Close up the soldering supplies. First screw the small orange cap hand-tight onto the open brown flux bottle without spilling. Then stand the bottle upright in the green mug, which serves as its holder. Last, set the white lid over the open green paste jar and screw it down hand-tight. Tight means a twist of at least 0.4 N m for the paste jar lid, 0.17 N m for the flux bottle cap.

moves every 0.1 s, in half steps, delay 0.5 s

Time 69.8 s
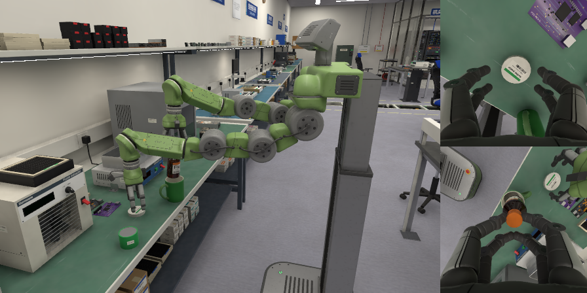C519 R452601539494600496405493469019t518484647i518519646m482505643r482495643e526562566 L417644506500600501460499592079t518548647i518453646m482452646r482548646e495584502

R506502503i499465482
R509506505i498465482
R507514505t500526487i499464481m500478486
R504520503i499463481m500477486r500523486
R504528503500500498500i499463481
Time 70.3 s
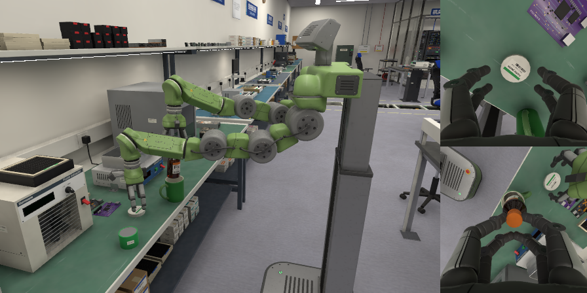C519 R452601539494600496405493469019t518484647i518519646m482505643r482495643e526562566 L418644506500600501460499592079t518548647i518453646m482452646r482548646e495584502

R504532501
R504534501502500498500
R504534499 Lt500498500i500502500m500502500r500498500
R502536502 L504502501t500495500i500506500m500506500r500494500
R502536502500500498500 L504508501t500498500i500502500m500502500r500498500
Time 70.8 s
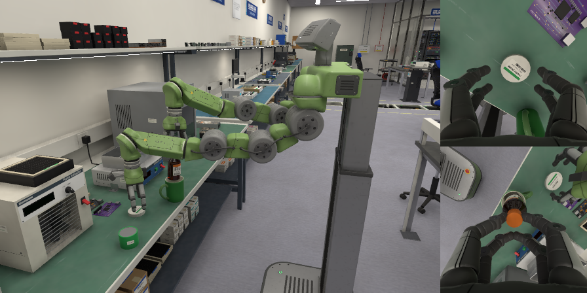C519 R452604539494600496405493469019t519484647i518519646m482505643r482495643e526565566 L418644506500600501460499592079t518548647i518453646m482452646r482548646e495584502

R502534502 L502514502498502500500t500496500i500506500m500506500r500494500
R502532502 L503520504t500501500i500499500m500499500r500501500
R504534501500500500500 L503522504i500498500
R504530501 L503522504t500498500i500502500m500502500r500498500
R504522501500500498500 L502520502t500496500i500507500m500506500r500494500
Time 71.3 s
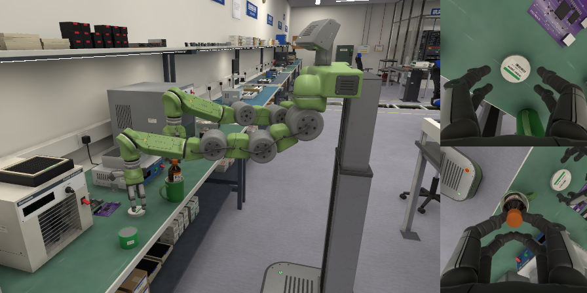C519 R452612539496600497405495469019t519484647i518520646m482505643r482495643e526571565 L418644506500600501460499592078t518547647i518453646m482453646r482547646e495584502

R504518501 L503518504t500487499i500519498m500519498r500481498
R504510501 L502512502t500498500i500503500m500503500r500497500
R504508501 L504508501i500496500m500496500r500504500
R504502503 Lt500505501i500492501m500491501r500508501
Lt500502500m500495500r500505500
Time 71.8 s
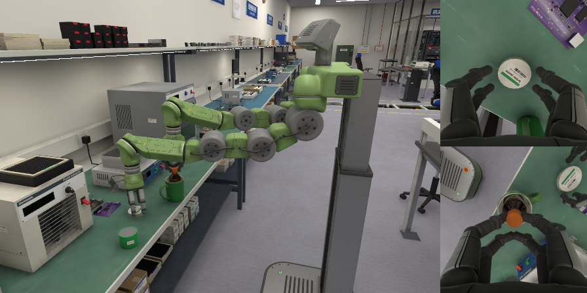C519 R451622539497600498405496469019t519484647i518520646m482505643r482495643e525576565 L417649507500600500461500592073t518545647i518456646m482456647r482544647e495585503

Li500498500
Lt500497500i500503500m500503500r500497500
Lt500492500i500509500m500509500r500491500
Lt500488500i500512500m500512500r500488500
R506498501 Lt500488500i500512500m500512500r500488500
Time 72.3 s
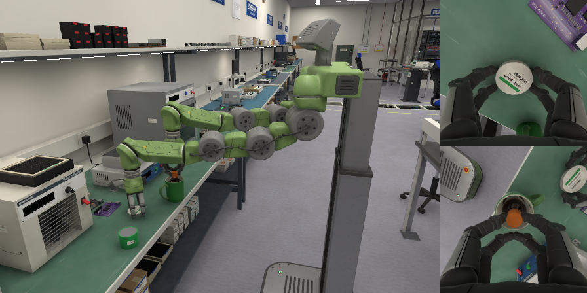C519 R451626539498600498405497469019t519484647i518520646m482505643r482495643e525576565 L417653507500600500461500592063t518540647i518461646m482460646r482539646e494586503

Lt500495499i500508499m500507499r500494499
Lt500483495i500526493m500525493r500477494
Lt500471489i500542483m500541483r500462484
Lt500467487i500546480m500545480r500457481
Li500545480r500459482
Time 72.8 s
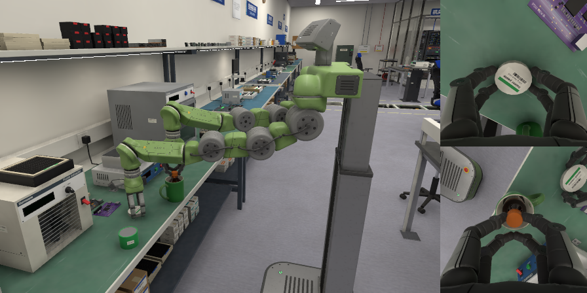C519 R451626539498600497405497469019t519484647i518520646m482505643r482495643e525576566 L417653507500600500461500592054t518535647i518465647m482465647r482535647e494586503

Lt499469488m500543481
Rt499526487i501464482
hold
hold
hold
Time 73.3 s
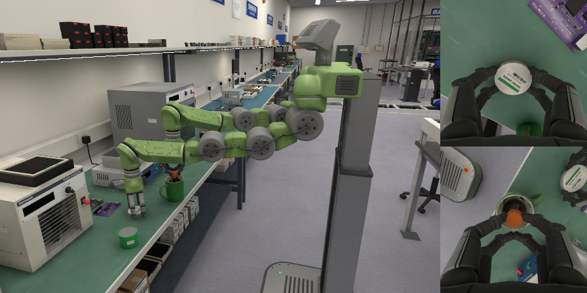C519 R451626539498600498405497469019t519484647i518520646m482505643r482495643e525576565 L417654507500600500461500592050t519533646i518467646m482467646r482531646e494586503

hold
hold
L506496499
hold
hold
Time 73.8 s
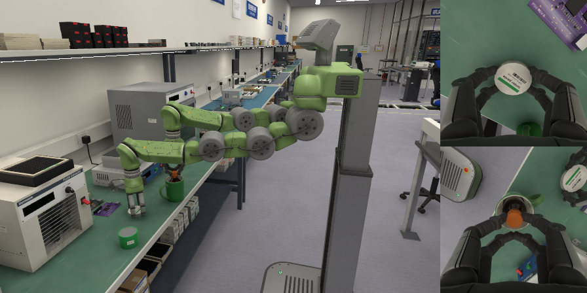C519 R451626539498600497405497469019t518484647i518520646m482505643r482495643e525576565 L417654507500600500461500592049t519532646i518467646m482467646r482531646e494586503

L506498501
R506500503t500520491i500472488m500483490r500517491
Rt500507497i500490497m500494497r500506497
Rt500499500i500501500m500501500r500499500
Rt500499500m500501500r500499500
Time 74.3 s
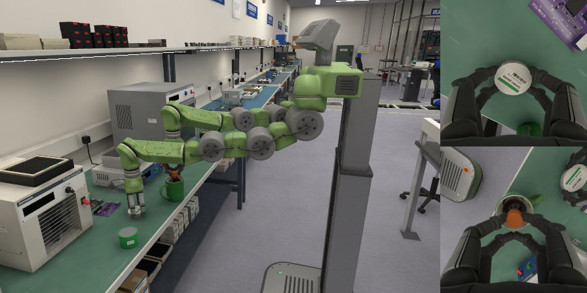C519 R451626539498600497405497469019t518484647i518520646m482505643r482495643e525576565 L417653507500600500461500592049t519532646i518467646m482467646r482531646e494586503

Rt500498500i500501500m500501500r500499500
Rt500498500i500501500m500502500r500498500
Rt500495500i500504500m500507501r500492501
R504498501t500492499i500509499m500515502r500486502
Ri500507500m500515503r500486503
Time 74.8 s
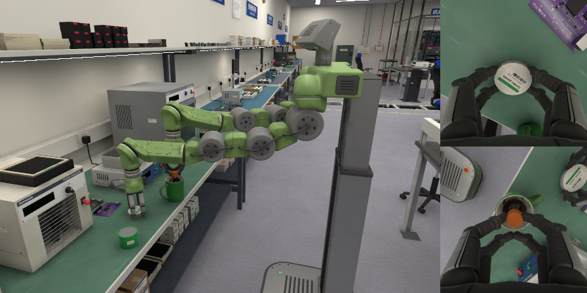C519 R451626539498600497405497469023t518483647i518522647m482506643r482493643e525577566 L417654507500600500461500592049t519532646i518467646m482467646r482531646e494586503

Rt500497500i500504500m500512502r500489502
R506496503500496500500t500499500m500508501r500493501 L506494501
R506488503501486504500t500494501i500506500m500510501r500490501 L508480497
R508478501500472512500t500488500i500512500m500514500r500486500 L507462491
R514470498499452522500t500484500i500517500m500517500r500483500 L508438473
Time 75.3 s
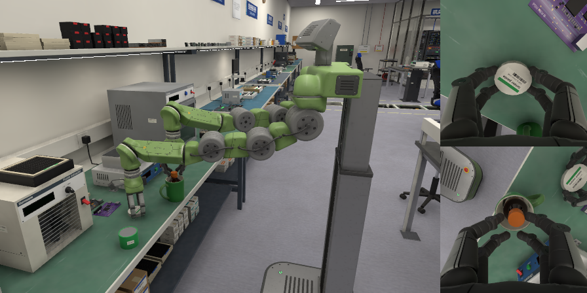C519 R451626539498600498405497469036t518476647i518528647m482516645r482483645e525577565 L417654507500600500461500592049t519532646i518467646m482467646r482531646e494586503

R518468496500434532500t500482500i500518500m500519500r500481500 L510420454500498500500
R519472491507426539500t500487500m500514500r500486500 L515418433500496500500e500474468
R520478487516422544500i500505500 L515422419500494500500i501545480m501543481r501460482
R518486483524424547500i500500499 L516436407500494500500i501545480m501543481r501460482
R515490480530428546500 L515450399500494500500i501545480m501543481r501460482
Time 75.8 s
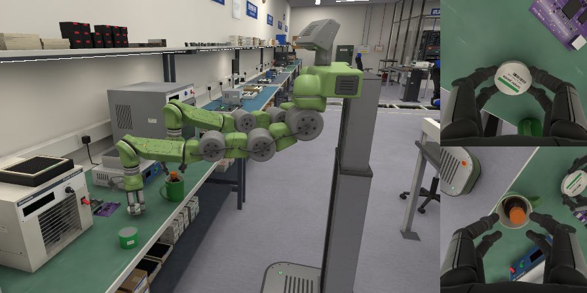C519 R451623539493600497410492456056t518466647i518537647m482533647r482467647e526579566 L417649505500600500461500592049t519532646i518467646m482467646r482531646e495585502

R515494478539432547500i500499500 L516472395498492498500i501544481m501543482r501459483
R515496478545434547500 L518494395498492498500t498471489i501544481m501543481r501459482
R513502476549438546500e562556496 L517520403500494500500i502544481m502543481r502459482
R510502472551440548500e561554502 L517538417500494500500i502544480m502543481r502459482
R510506470555442547500e561552506 L513544448i502544480m502543481r502459482
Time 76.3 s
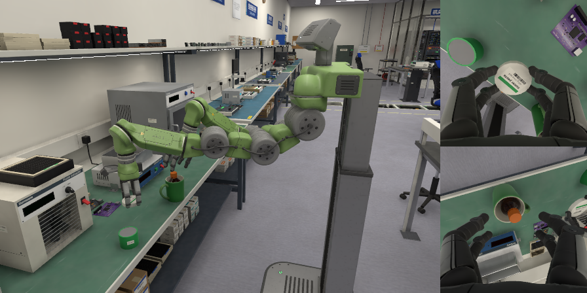C519 R455618535460591493464477410084t518450647i518550647m482549647r482451647e540598566 L419630485499600500457500590048t520531646i518467646m482468646r482531646e496579493

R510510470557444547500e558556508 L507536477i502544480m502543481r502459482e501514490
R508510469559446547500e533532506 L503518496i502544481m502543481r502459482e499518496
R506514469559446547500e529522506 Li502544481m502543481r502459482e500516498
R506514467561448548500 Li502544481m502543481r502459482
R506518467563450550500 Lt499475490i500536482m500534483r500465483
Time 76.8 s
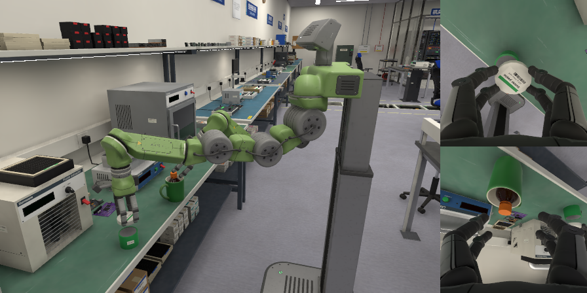C519 R456617528429570494523515404084t518450647i518550647m482550647r482451646e556613565 L423634461501600500452500588048t520531646i518467646m482468646r482531646e498578480

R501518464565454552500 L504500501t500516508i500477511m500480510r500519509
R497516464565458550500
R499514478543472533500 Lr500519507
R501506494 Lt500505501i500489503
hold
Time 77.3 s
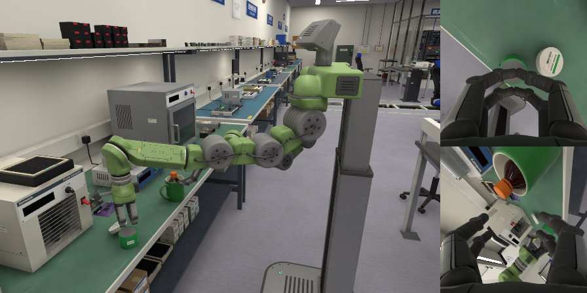C519 R457619520410541485542573446084t518450647i518550647m482550647r482451646e570624569 L423637459501600500452500588000t518509638i518499635m482495636r482506637e498582479

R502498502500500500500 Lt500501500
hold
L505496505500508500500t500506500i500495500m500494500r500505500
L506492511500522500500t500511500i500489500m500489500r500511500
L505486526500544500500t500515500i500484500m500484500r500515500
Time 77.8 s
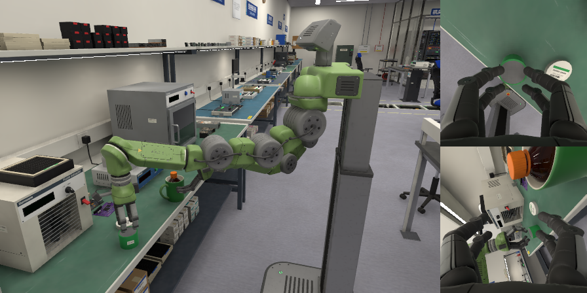C519 R456622513406523474527595487084t518450647i518550647m482550647r482451646e576630573 L423638459501600500452500588032t518524646i518476646m482476646r482524646e498582479

L506482546500568502500t500517500i500482500m500482500r500518500
L505484564500588502500t500518500i500481500m500481500r500519500
Re498498498 L500490573500600500500t500518500i500481500m500481500r500519500e494520533
L492502574500604500500t500517500i500482500m500482500r500518500
L483514571500604500500
L478524565500602500500
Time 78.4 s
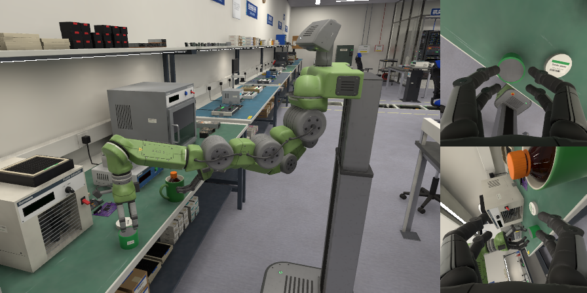C519 R456622513406523474527595487084t518450647i518550647m482550647r482451646e575630573 L423637460501600500461501592047t518532646i518469646m482469646r482531646e498583480

L475532556500596500500
L478532543502582500500
L483522526500560500500
L494512513500536502500
L501504504500516502500
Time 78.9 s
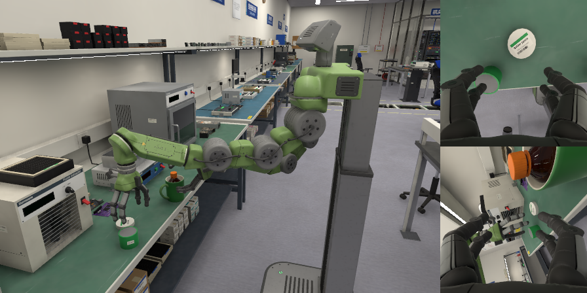C519 R456622513406523474527595487084t518450647i518550647m482550647r482451646e575630573 L422636477499600500541501591103t518559647i518441647m482441647r482559647e497588489

hold
hold
hold
L504504501t500499500i500501500m500501500r500499500
L504512503t500497500i500502500m500502500r500498500
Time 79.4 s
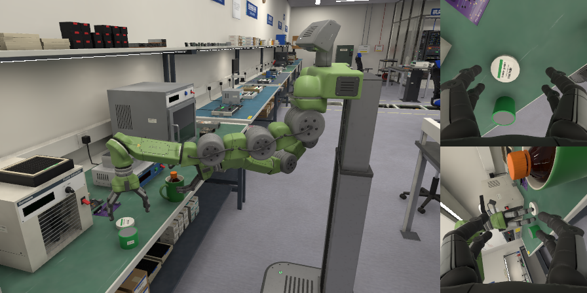C519 R456622513406523474527595487084t518450647i518550647m482550647r482451646e575630573 L416643488500600500592500540109t518563647i518437647m482437647r482563647e493585493

L504522503t500495501i500505501m500504501r500496501
L503530504t500490501i500514502m500513502r500487502
L504532501t500497500i500504500m500504500r500496500
L504528501t500495501i500510501m500511501r500489501
L504520501t500483499i500526498m500526498r500473498
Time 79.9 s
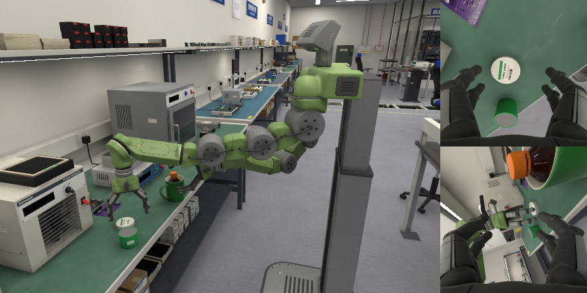C519 R456622513406523474527595487084t518450647i518550647m482550647r482451646e575630573 L416644488500600500592500539108t518562647i518438647m482438647r482562647e493586493

L504510501t500503499i500498499m500498499r500502499
R504498501 L504504501t500507499i500489499m500489499r500511499
Li500482499m500483499r500518499
Lm500491499r500511499
Lt500493500i500501499m500501499r500500499
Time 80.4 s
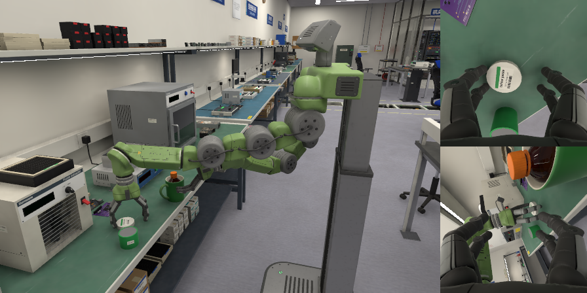C519 R456622513406523474527595487084t518450647i518550647m482550647r482451646e575630573 L415652488500600500592500539089t518554648i518449648m482449648r482551648e493587493

Lt500490500i500509500m500508500r500491500
Li500511500m500511500r500489500
Lt500494500i500510500m500511500r500489500
Lt500495500i500505500m500504500r500496500
Lt500499500i500501500r500500499
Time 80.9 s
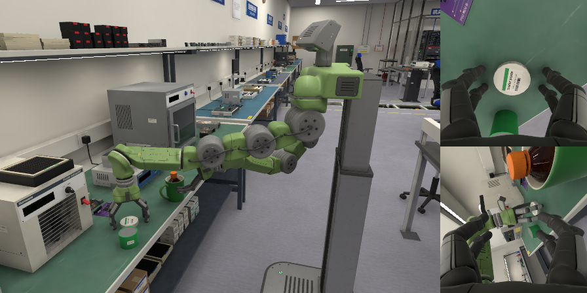C519 R457622513406523474527595487084t518450647i518550647m482550647r482451646e576630573 L415653488500600500592500539097t518557647i518444647m482444647r482556647e493587493

Lt500498500i500513499m500513499r500487499
Lt500503500i500502500m500502500r500498500
Lt500498500
Li500495500
Lt500498500i500504500m500504500r500496500
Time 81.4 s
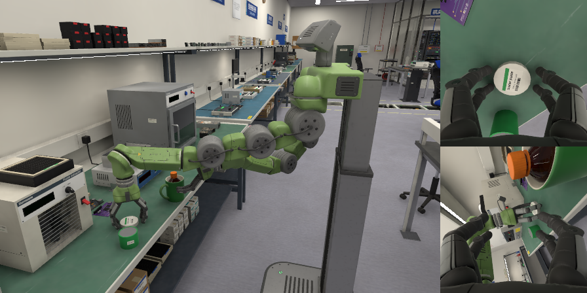C519 R457622513406523474527595487084t518450647i518550647m482550647r482451646e576630573 L415653488500600500592500539073t518544647i518455647m482455647r482545647e493587493

Lt500494500i500511500m500511500r500489500
Lt500489500i500512500m500512500r500488500
Lt500488500i500512500m500512500r500488500
Lt500488500i500499500m500500499r500500499
Lt500495499i500510498m500510498r500490498
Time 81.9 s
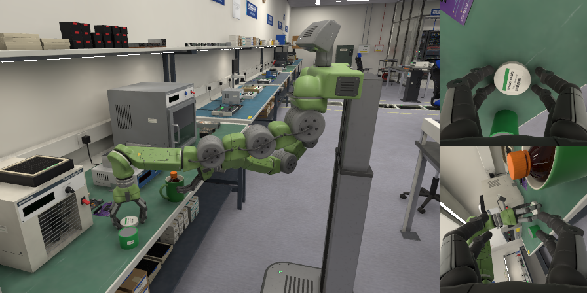C519 R457622513406523474527595487084t518450647i518550647m482550647r482451646e576630573 L415653488500600500592500539070t518544647i518458647m482458647r482542647e493587493

Lt500483495i500529491m500529491r500472492
Lt500472489i500546480m500546481r500458483
Lt500468487i500547478m500547478r500454479
Lm500545479
Lt500469488i500545479r500454480
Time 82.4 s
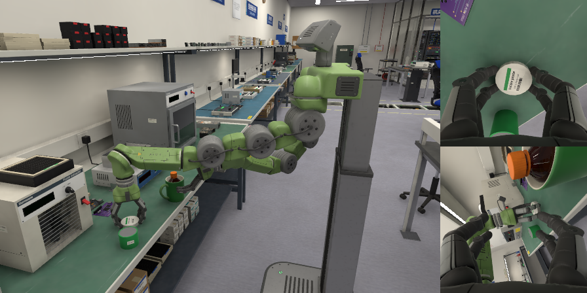C519 R457622513406523474527595487084t518450647i518550647m482550647r482451646e576630573 L415653488500600500592500539052t518533648i518465647m482465647r482535647e493587493

hold
hold
R506498499513496504500 L506482497500488500500
R509500493527490508500 L507466491500476500500
R514504482551486517500 L511444478500458500500
R516508472568482525500 L515432464500442500500
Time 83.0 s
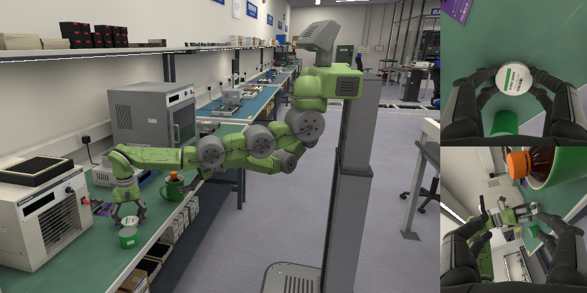C519 R457622513406523474527595487084t518450647i518550647m482550647r482451646e576630573 L415653488500600500592500539048t519532646i518468646m482468646r482533646e493587493

R513518464579482532500 L519428449500428500500e506484471
R505526459581482536500 L520436441502420500500e502484467
R496534456584482537500 L522446435500414498500
R486538457582482538500 L522456435500412498500
R477542461580478538500 L520472439500408498500
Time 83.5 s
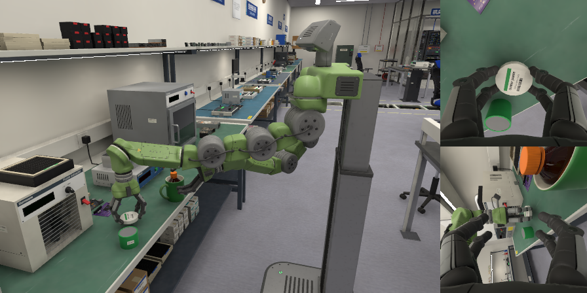C519 R458623511406522473519597514084t518450647i518550647m482550647r482451646e576630573 L416646485500600500582500558048t519532646i518468646m482468646r482533646e493587492

R471546464576474538500 L519486443500406500500
R466544470570474539500 L518506451500410500500
R467540476564474538500 L515522464500420498500
R474528485548480530500e475498495 L511532478500440498500e503514490
R483516492531488518500 L507528491498462500500
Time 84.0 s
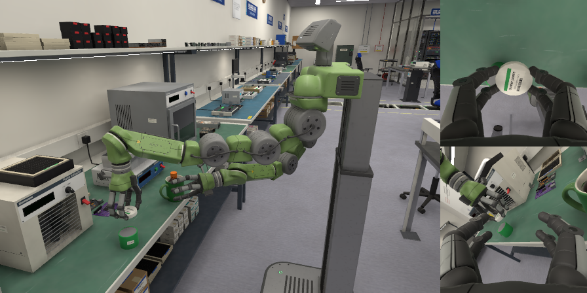C519 R457631499405512470483562577084t518450647i518550647m482550647r482451646e576630569 L420632469500600500521500598048t519532646i518468646m482468646r482533646e495582484

R492506499515494508500 L506518499498482500500
R498498500504498503500
hold
hold
hold
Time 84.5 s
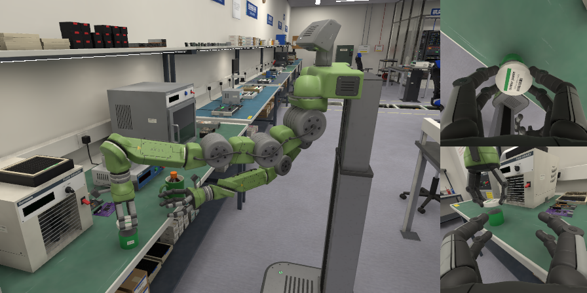C519 R449640492410504456456508590084t518450647i518550647m482550647r482451646e568629566 L423635459500600501458499591048t519532646i518468646m482468646r482533646e497580478

hold
R503496504 Lt499470489i501546479m501545479r501455481
R503494506 L502496502i501546479m501545479r501455481
Li501546479m501545479r501455481
Li501545479m501545479r501455481
Li501545479m501545479r501455481
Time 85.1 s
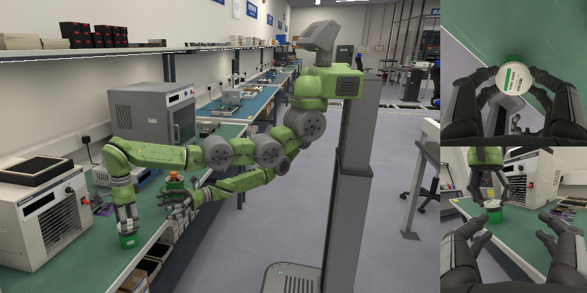C519 R448641492411503454454500589084t518450647i518550647m482550647r482451646e566629566 L423638458500600500451500587048t519532646i518468646m482468646r482533646e498582478

L504498501i501545479m501545479r501455481
L504500501500500502500i501545479m501545479r501455481
L504502501i501545479m501545479r501455481
L504504501i501545479m501545479r501455481
L504506501i501545479m501545479r501455481
L504508501i502546478m502545478r502455480
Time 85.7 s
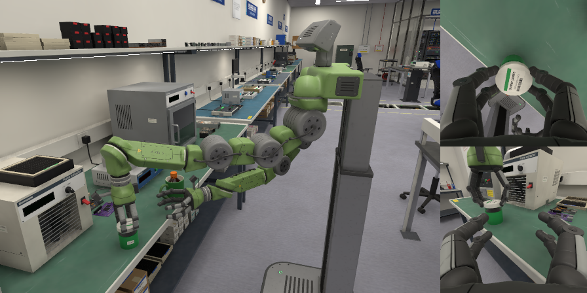C519 R448641492411503454454500589084t518450647i518550647m482550647r482451646e566629566 L423638459500600500451500587048t519532646i518468646m482468646r482533646e498582478

L504508501i502546478m502545478r502455480
L504508501i502545479m502545479r502455481
L504506501i502545479m502545479r502455481
L504506501i502545479m502545479r502455481
L504510501i502545479m502545479r502455481
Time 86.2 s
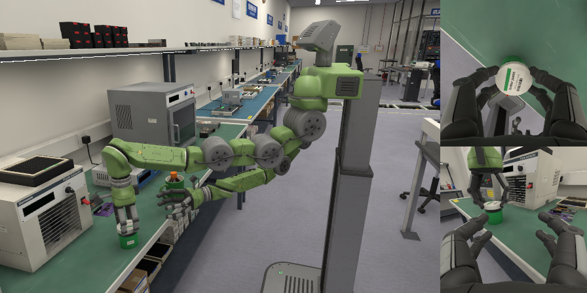C519 R448641492411503454454500589084t518450647i518550647m482550647r482451646e566629566 L423639458500600500451500587048t519532646i518468646m482468646r482533646e498583478

L504498501i502545479m502545479r502455481
Li502545479m502545479r502455481
Li502545479m502545479r502455481
Li502545479m502545479r502455481
Li502545479m502545479r502455481
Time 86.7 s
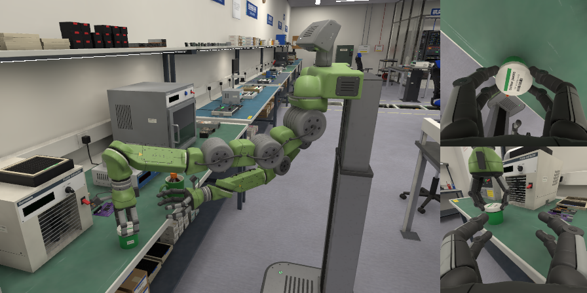C519 R448641492411503454454500589084t518450647i518550647m482550647r482451646e566629566 L423641459500600500451500587048t519532646i518469646m482468646r482533646e498584478

Li502545479m502545479r502455481
Li502545479m502545479r502455481
L504500501500510502500i502545479m502545479r502455481
L504504501500524502500i502545479m502545479r502455481
L504504499500542500500i502545479m502545479r502455481
L504504499500560500500i502545479m502545479r502455481
L504504499500578500500i502545479m502545479r502455481
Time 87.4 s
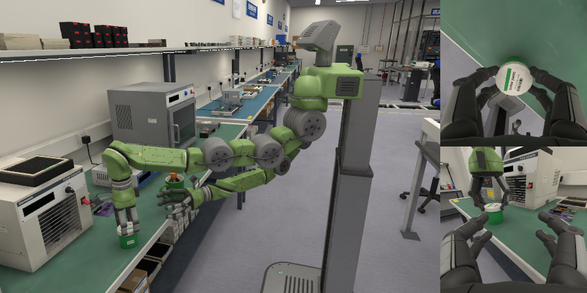C519 R448641492411503454454500589084t518450647i518550647m482550647r482451646e566629566 L423641459500600500451500587048t519532646i518469646m482469646r482533646e498584478

L502504502500590500500i502545479m502545479r502455481
L502504502500600500500i502545479m502545479r502455481
L502504502500606500500i502545479m502545479r503455481e498514498
L502504500500610500500i503545479m503545479r503455481
L502504502500610500500i503545479m503545479r503455481
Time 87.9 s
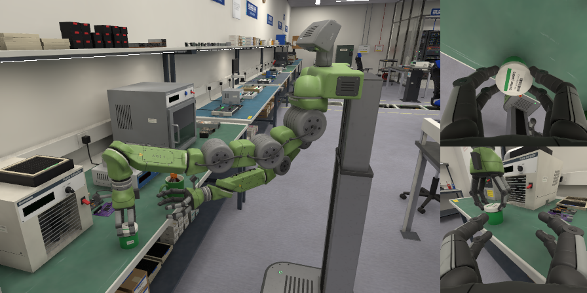C519 R448641492411503454454500589084t518450647i518550647m482550647r482451646e566629566 L423641458499600500483500599048t519532646i518469646m482469646r482533646e498585478

L504504501500608500500i503545479m503545479r503455481
L504504501500608500500i503545479m503545479r503455481
L504504501500608500500i503545479m503545479r503455481
L504504501500610500500i503545479m503545479r503455481
L504504501500610500500i503545479m503545479r503455481
